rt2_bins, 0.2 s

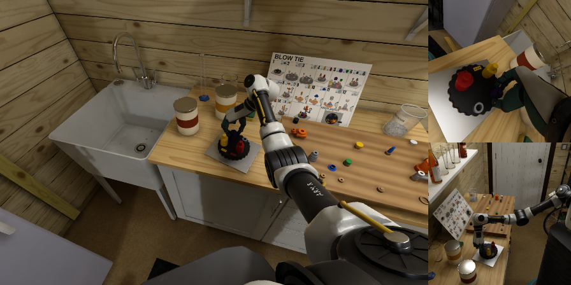R 573 -317 971, 0 0 -100, 36 93 0, 26, tips 15 26 125, 24 68 126, 6 67 126, -10 40 66, -21 39 59. Base. Head -21 48. Camera 67 -33 1548, 62 -24 -75, -36 -93 0

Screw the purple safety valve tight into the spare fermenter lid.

0 128 128 128 129 128 163 200 129 126 128 128 123 128 128 126 128 128 128 128 128 128 128 128 128 128 128 128
